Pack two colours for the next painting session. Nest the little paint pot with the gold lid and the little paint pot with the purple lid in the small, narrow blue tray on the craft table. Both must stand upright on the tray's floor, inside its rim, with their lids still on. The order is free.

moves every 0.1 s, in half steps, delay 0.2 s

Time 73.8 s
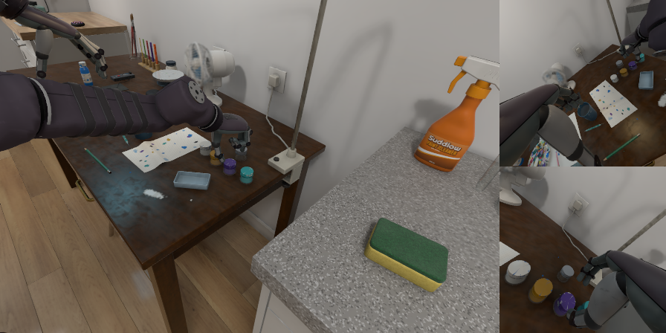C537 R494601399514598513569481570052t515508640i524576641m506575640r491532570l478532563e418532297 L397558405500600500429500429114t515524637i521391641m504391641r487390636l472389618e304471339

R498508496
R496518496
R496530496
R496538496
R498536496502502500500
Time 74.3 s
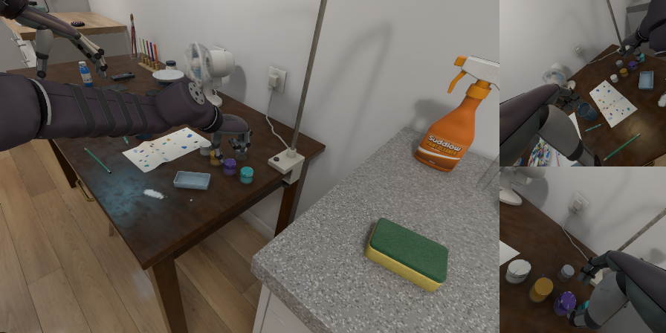C537 R494602399514598513569481570052t515508640i524576641m506575640r491532570l478532563e418532297 L398558405500600500429500429114t515524637i521391641m504391641r487390636l472389618e304471339

R498530498t500507500i500494500m500494500
R498520498t500514500i500488500m500488500
R496512498t500512500i500488500m500488500
Rm500490500
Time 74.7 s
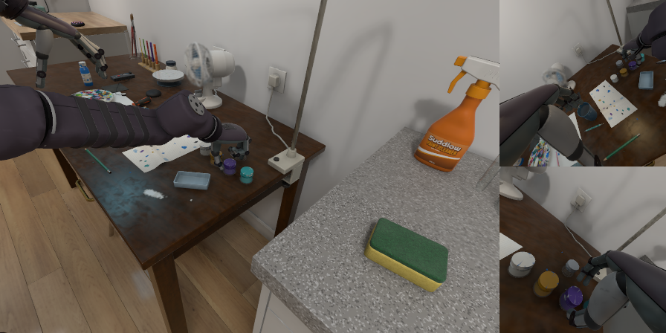C537 R494608399514598514570481569050t515509640i524574641m506574640r491532570l478532563e417534298 L398558405500600500429500429114t515524637i521391641m504391641r487390636l472389618e304471339

Rt500496500i499500500m500499500
Rt500502499i499497499m500499499r500500499l500500499
Rt500507498i499495498m500498498r500500497l500500497
Rt501511498i499493498m500495498r500500496
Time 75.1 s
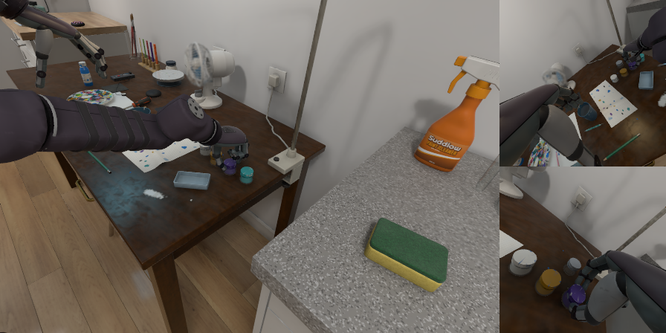C537 R494610399514598514570480569031t515518640i525565641m506563641r491532570l478532563e417535298 L397558405500600500429500429114t515524637i521391641m504391641r487390636l472389618e304470339

Rr500500496l500500497
R500488498t501511498i499492498m500494498r500500496l500500497
R500470498r500501496
R494444492l500501497e507462486
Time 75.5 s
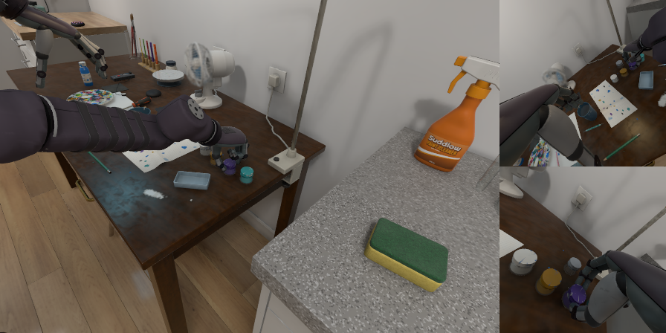C537 R494610399514598514570481569030t515518639i524564640m506563640r491532566l478532560e417535299 L398558405500600500429500429114t515524637i521391641m504391641r487390636l472389618e304471339

R479422483500498500500r500501497l500501497
R461424471r500501497l500501497
R447444460
R436472450r500501497l499501498e440390494
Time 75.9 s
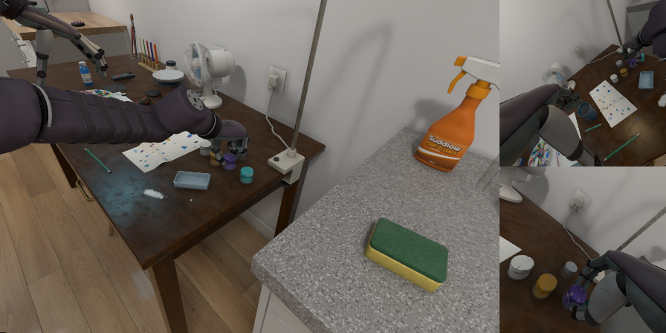C537 R493604399514598514570481569029t515518639i524564640m506562640r491533562l478533556e418529297 L398558405500600500429500429114t515524637i521391641m504391641r487390636l472389618e304471339

R434494446498500502500e412410515
R442508448m500495499r499502498l499501498
R450514454
R460516457
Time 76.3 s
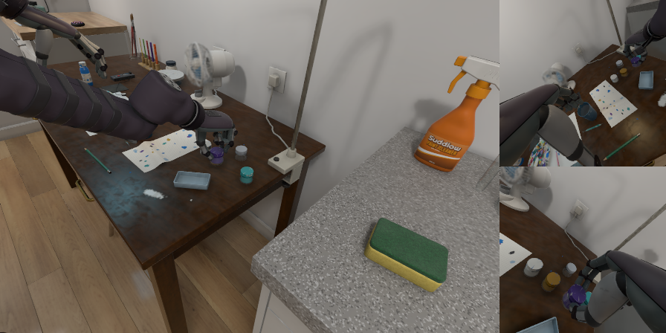C537 R484597392514598514569480570029t515519639i524564640m506562640r491535558l477534553e408510296 L397558405500600500429500429114t515524637i521391641m504391641r487390636l472389618e304471339

R469518465 L498498498
R479524477
R490520486
R496514494 L500498498
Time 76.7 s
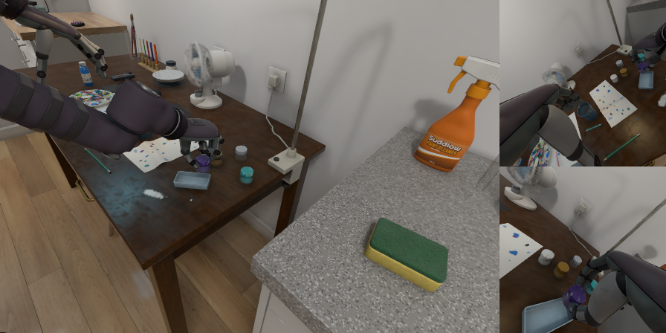C537 R476599386513598514569481570029t515518639i524563640m506562640r490536557l477534552e389508305 L397558405500600500429500429114t515524637i521391641m504391641r487390636l472389618e304470339

hold
hold
hold
hold
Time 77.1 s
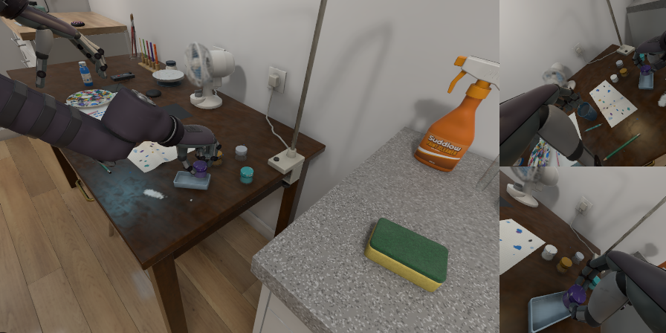C537 R475602384513598513569481570029t515518639i524563640m506562640r490536557l477534552e385510307 L397558405500600500429500429114t515524637i521391641m504391641r487390636l472389618e304470339

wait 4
R502498498
hold
hold
hold
R494510494504500496500
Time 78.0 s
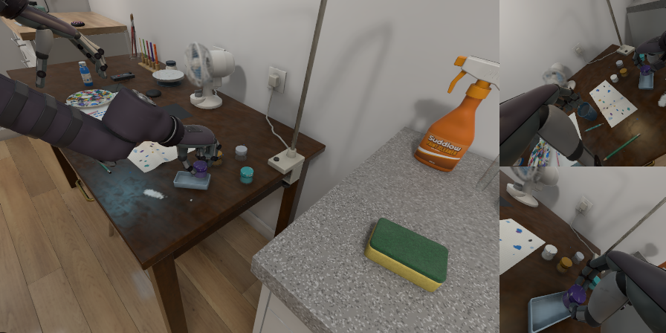C537 R475603385513598513569482570029t515518639i524563640m506562640r490536557l477534552e386510307 L397558405500600500429500429114t515524637i521391641m504391641r487390636l472389618e304470339

R494512492508500490500
R492518494508500490500
R498518498
R500522498502500496500
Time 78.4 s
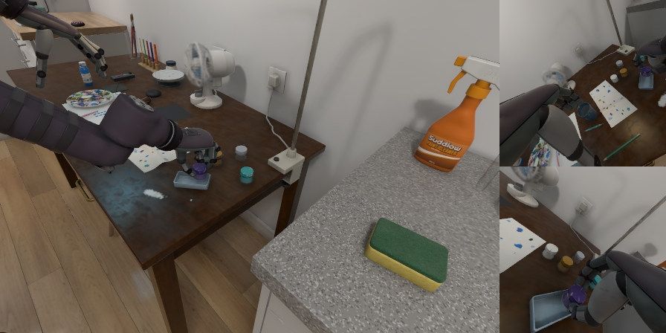C537 R475604384514598515569480570029t515518639i524563640m506562640r490536557l477534552e382514310 L398558405500600500429500429114t515524637i521391641m504391641r487390636l472389618e304470339

R500524498
R500520498
R498514498
hold
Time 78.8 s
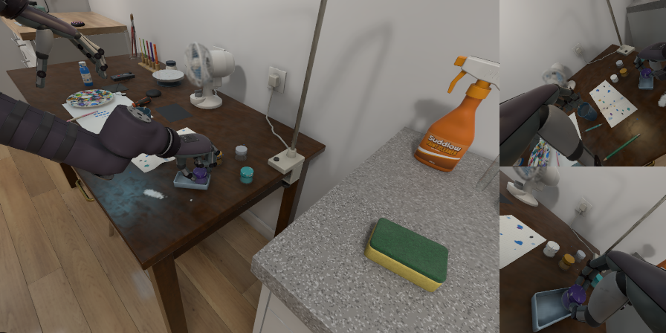C537 R475607384518597517568476569029t515518639i524563640m506562640r490536557l477534552e376520313 L398558405500600500429500429114t515524637i521391641m504391641r487390636l472389618e304470339

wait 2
R500498498t501508499i499495499m500496499l500501500
R500496498t500503500i500498500m500499500
Rt500499500i500501500m500501500l500499500e502502500
R500492498t500497500i500503500m500503500l500499500
